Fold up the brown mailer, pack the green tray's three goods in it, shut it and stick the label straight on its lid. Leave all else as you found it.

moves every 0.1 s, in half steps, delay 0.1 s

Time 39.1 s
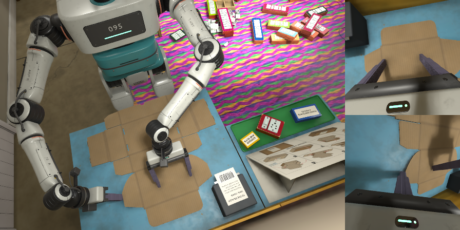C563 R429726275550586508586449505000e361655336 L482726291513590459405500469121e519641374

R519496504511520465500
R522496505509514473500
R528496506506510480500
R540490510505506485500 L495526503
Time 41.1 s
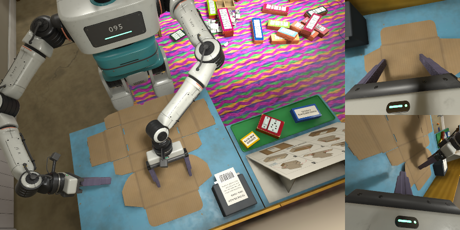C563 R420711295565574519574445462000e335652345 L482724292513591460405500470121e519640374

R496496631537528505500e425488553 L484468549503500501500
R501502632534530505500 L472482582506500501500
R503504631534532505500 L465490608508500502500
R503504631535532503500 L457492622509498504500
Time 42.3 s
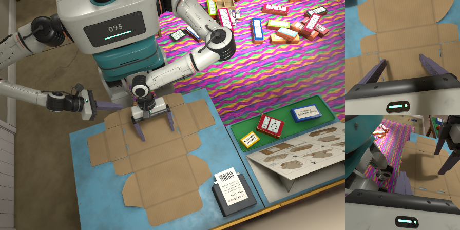C563 R424718377573564524533497406000e306647374 L465725339510595470405500469121e527635378

R513546542506504498500 L499534498
R507554515e516524480 L500524500
R503554498
R505532485
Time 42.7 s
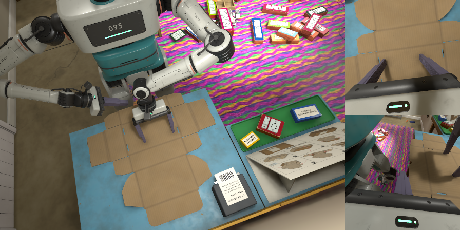C563 R426729382574563524531499405000e310653371 L465726339510595470405500469121e527637378

R504510481
R505502478
R506498480
R503484486
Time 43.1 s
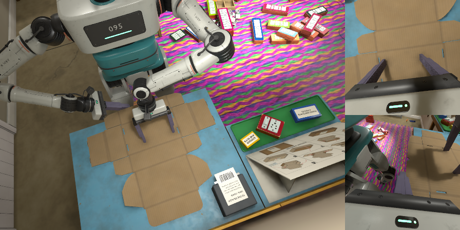C563 R427731379574563525531500405000e311654369 L465726339510595470405500469121e527637378

R504468488500500500500 L498524501
R506462487
R506458484
R512448471
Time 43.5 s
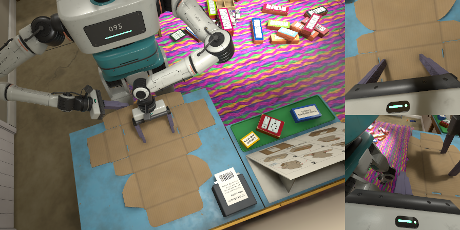C563 R427723378573563525532501405000e310651370 L465726339510595469405500468120e527637377

R518440453
R522450438500500493500
R523468428502500489500
R522486415501502487500
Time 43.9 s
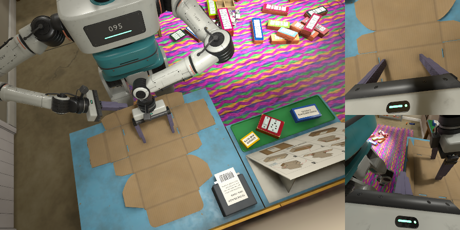C563 R431713368575560526532501405000e311650368 L465726338511595469405500468121e526637377

R519502407501502490500
R513518409500502500500
R507536410496504512500e536512460
R506546427494504516500e535504461
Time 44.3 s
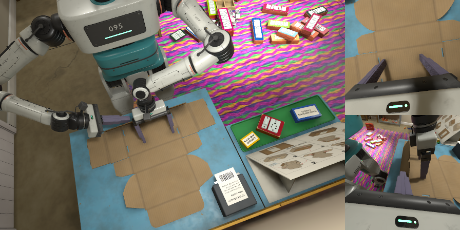C563 R435715350575560527533501405000e317653360 L465726338510595469405500468120e526637377

R507546448492504517500
R503536460491504513500
hold
hold
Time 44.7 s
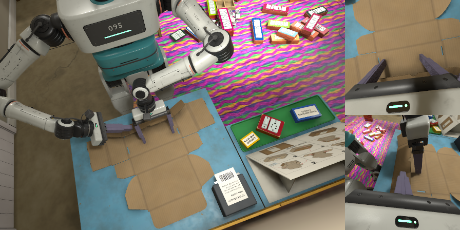C563 R436719346571565526534501406000e321654356 L465726338511594468405500468121e526637377

hold
hold
hold
hold
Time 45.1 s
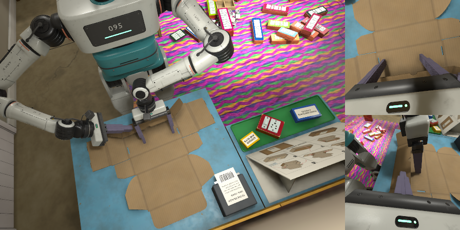C563 R436719346571565526533501406000e322654356 L465726338511594468405500468121e526637377

hold
hold
hold
hold
